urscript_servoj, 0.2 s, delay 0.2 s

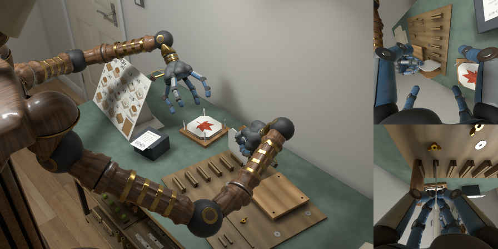R joints 57 60 -67 80 96 -85 -109, 772 -300 133, 12 70 -71, -61 62 50, 4, tips 0 -12 179, 12 1 179, 1 12 178, -12 0 178. L joints 33 72 -74 89 105 -75 -4, 714 -41 234, -13 -69 -71, -60 62 -50, 151, tips 0 85 179, 85 0 179, 0 -86 179, -85 0 179. Torso joints 292. Base. Camera -179 -1156 1193, 49 63 -60, 76 -64 -5
servoj([0.9937, 1.0490, -1.1767, 1.3992, 1.6819, -1.4750, -1.9029]) # right
rq_move(250) # right
set_thumb([0.000, -0.012, 0.179]) # right
set_index([0.012, 0.001, 0.179]) # right
set_middle([0.001, 0.012, 0.178]) # right
set_ring([-0.012, 0.000, 0.178]) # right
servoj([0.5781, 1.2558, -1.2834, 1.5569, 1.8265, -1.3157, -0.0785]) # left
rq_move(58) # left
set_thumb([0.000, 0.085, 0.179]) # left
set_index([0.085, 0.000, 0.179]) # left
set_middle([0.000, -0.086, 0.179]) # left
set_ring([-0.085, 0.000, 0.179]) # left
set_torso([0.292])
set_base([0.000, 0.000, 0.0000])

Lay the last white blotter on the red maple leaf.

servoj([0.9922, 1.1021, -1.1544, 1.4765, 1.7197, -1.4932, -1.6006]) # right
rq_move(255) # right
set_thumb([0.000, -0.004, 0.174]) # right
set_index([0.000, -0.001, 0.172]) # right
set_middle([0.000, 0.001, 0.173]) # right
set_ring([-0.001, 0.001, 0.173]) # right
set_middle([0.000, -0.085, 0.179]) # left
set_ring([-0.086, 0.000, 0.179]) # left
set_base([0.000, 0.000, 0.0002])
